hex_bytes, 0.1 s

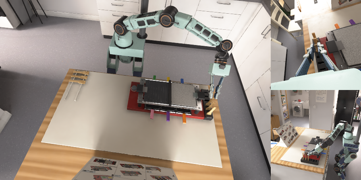R 486 753 500, -10 69 -71, -99 -1 13, 15. Base. Camera 892, 3 82 57, 100 -4 0

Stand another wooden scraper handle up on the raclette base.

800800800800800800D53800800800
